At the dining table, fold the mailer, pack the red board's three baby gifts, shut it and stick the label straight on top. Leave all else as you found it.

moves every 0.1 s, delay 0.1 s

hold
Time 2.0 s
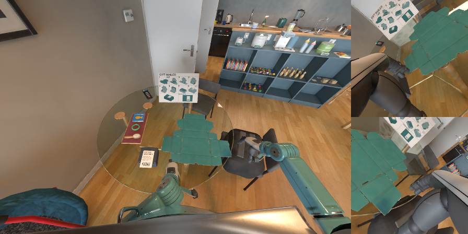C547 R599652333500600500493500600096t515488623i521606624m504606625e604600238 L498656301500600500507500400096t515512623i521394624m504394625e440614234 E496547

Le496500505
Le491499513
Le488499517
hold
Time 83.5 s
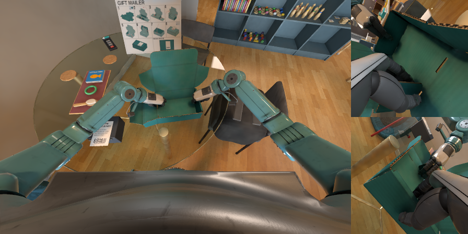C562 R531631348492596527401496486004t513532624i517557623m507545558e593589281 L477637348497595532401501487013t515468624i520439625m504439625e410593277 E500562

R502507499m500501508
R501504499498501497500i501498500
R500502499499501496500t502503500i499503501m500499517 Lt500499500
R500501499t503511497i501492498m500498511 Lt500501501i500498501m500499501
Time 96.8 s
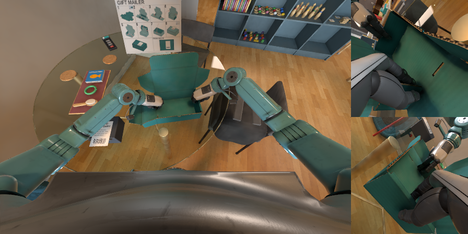C562 R531629347495596526401499486002t515536625i516561626m506543571e594587282 L475636344495595531401501483000t516462624i522450625m505449624e408593274 E500562

R502505500498500509500t503525490i505473489m500501498
R502505501498499508500t503529487i505474488m500500497
R502504501499500505500m500500497
R501504500t504528487m500500497 Lt505473487i497517491
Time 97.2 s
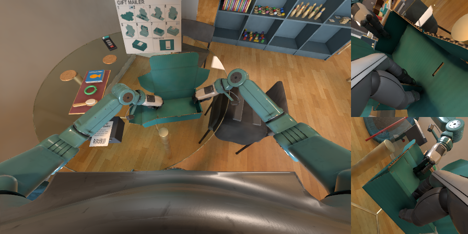C562 R531629347484596524402487486000t515538624i516556625m506544569e594588280 L475636344495595531401501483000t516462624i522450625m505449624e408593274 E500562

R500507500500500497500m500500497
R499509500500499493500i505475488m500500497
R498512500500499492500
R499515500500500494500t504526488m500500497
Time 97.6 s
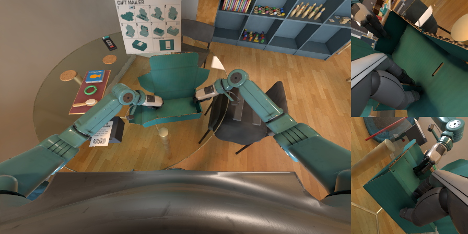C562 R531629348489596526401492486000t515539624i516556625m506545565e594587281 L475637344495595531401501483000t515461623i521450625m505449624e408593274 E500562

R500517500
R500519500499500498500
R500519500
hold
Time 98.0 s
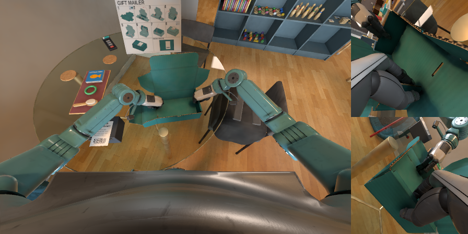C562 R531630348492596527401495486000t515539624i516556625m506545562e594588282 L475637345495595532401501483000t515461623i520450625m505449624e408593274 E500562

hold
hold
Rt502514495i503487495
Rt500501500i500499500
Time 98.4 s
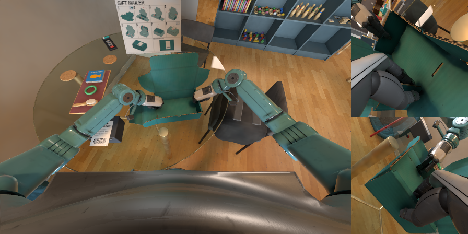C562 R531630348492596527401496486000t515538624i516556625m506545562e594588282 L475637345495595532401501483000t515461623i520450625m505449624e408593274 E500562

Rt500499500i500501500
Rt500500499i499502500
Rt500501499i499503500m500500502
Ri499502500
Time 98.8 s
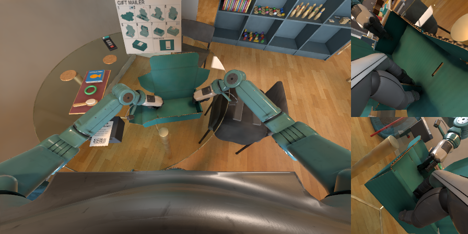C562 R531631348492596527401496486003t514534624i516557625m506545559e593588282 L476637345496595531401501483000t515461623i520450625m505449624e408593274 E500562

hold
R502515499t501502499
Rm500499503
R502515499t501503499m500499504
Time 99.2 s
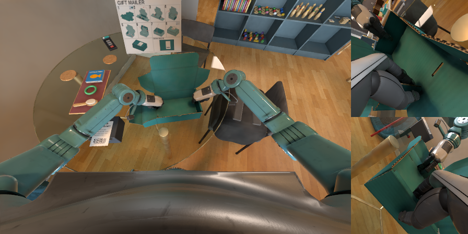C562 R530631348492596527401496486004t514533624i516559625m506545558e593588282 L476637345496595531401501483000t515461623i520450625m505449624e408593274 E500562

hold
Rt501504499m500499505
Rm500499506
Rt501505499
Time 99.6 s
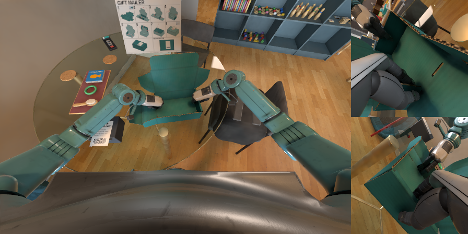C562 R530631348492596527401496486004t514533624i516559625m506545558e593588282 L475637345495595531401501483000t515461623i520450625m505449624e408593274 E500562

Rm500500507
Rt501505499m500500508
hold
Rt501505499m500500509
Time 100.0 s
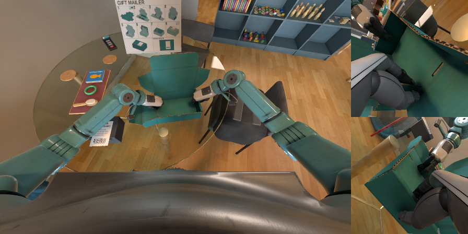C562 R530631348492596527401496486003t514534624i516559625m506545560e593588281 L475637345495595531401501483000t515461623i520450625m505449624e408593274 E500562

hold
Rm500500509
R500510499t501499501i500496501m500499516 L500504501t503486495i500509496m500502499
R499502500t501498501m500499514 L500499501t500499500i500501500m500501500
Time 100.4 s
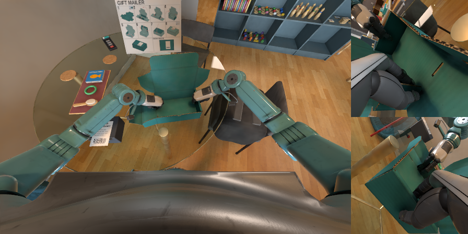C562 R531630348492596527401496486002t515534624i516559626m507544563e593588281 L475636345495595531401501483000t515461623i521449625m505448624e408593274 E500562

R499498501t501498501i501494500 L501497501t500501500i500499500m500499500
R499500501t500504499i501494498 L502497501t500501500i499499500m500499500
Rt501511497i502488496m500501502 L506497501t500501499i499498499m500498499
Rt501518494i503482492m500501498 L512497502t500502500i500498500m500497500
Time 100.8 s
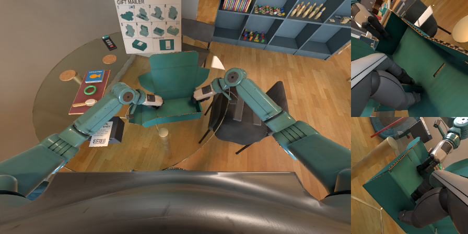C562 R530629347493596526401496486000t515534624i516555626m507543571e594587281 L476635344495595531401500483002t515464624i520447625m505447624e408593274 E500562

Rt502520493i504480491m500500497 L510495502t500507500i500489500m500491501
Rm500500497 L500493500t500509500i501491500
Rm500500497 L492489499t500505500i500493500m500494500
Rm500500497 L491484499i500497500m499496500
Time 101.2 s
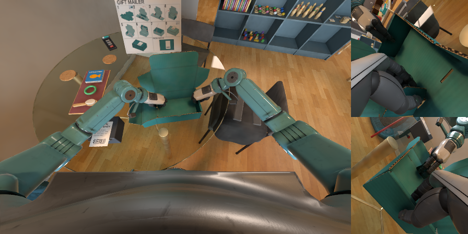C562 R530629347493596526401496486000t515535624i516554625m507544568e593587281 L478633344495595531401500483018t515471624i521438625m505439625e410593275 E500562

Rm500500497 L494475499t500499500i500498500
L497465500
Rm500501497 L499461500
L500464500
